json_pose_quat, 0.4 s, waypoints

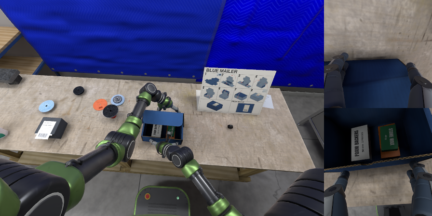R 399 8 954, 52 6 -85, -9 -99 -12, 126, tips 0 -75 145, 12 77 145, -12 74 147. L 590 -17 958, -8 -24 -97, -5 -97 24, 126, tips 0 75 145, 12 -74 146, -12 -76 146. Base. Head 3 57. Camera 103 3 1792, 54 3 -84, 5 -100 0
{"right": {"position": [0.399, 0.008, 0.954], "rotation": [0.048, -0.960, 0.058, -0.268], "gripper": 0.126, "thumb": [0.000, -0.075, 0.145], "index": [0.012, 0.077, 0.145], "middle": [-0.012, 0.074, 0.147]}, "left": {"position": [0.590, -0.017, 0.958], "rotation": [0.121, 0.992, -0.029, -0.038], "gripper": 0.126, "thumb": [0.000, 0.075, 0.145], "index": [0.012, -0.074, 0.146], "middle": [-0.012, -0.076, 0.146]}, "base": [0.000, 0.000, 0.000], "head": [0.050, 1.000]}

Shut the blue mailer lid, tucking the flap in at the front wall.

{"right": {"position": [0.398, 0.004, 0.952], "rotation": [0.042, -0.932, 0.035, -0.357], "thumb": [0.000, -0.077, 0.145], "index": [0.012, 0.072, 0.147], "middle": [-0.012, 0.073, 0.147]}, "left": {"position": [0.589, -0.017, 0.958], "rotation": [0.121, 0.992, -0.024, -0.040], "thumb": [0.000, 0.074, 0.145], "middle": [-0.012, -0.073, 0.148]}}
